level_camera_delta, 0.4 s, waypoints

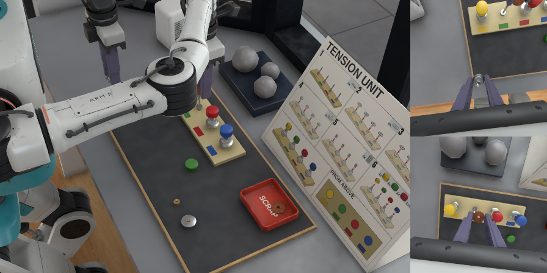R -2 961 1051, 0 100 0, 46 0 -89, 31. L -218 942 1075, 0 100 0, 46 0 -89, 31. Base. Camera 1066, 0 73 68, 100 -1 0

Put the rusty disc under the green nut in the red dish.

R567497353500500500497 L500500500500500500497 B500500500
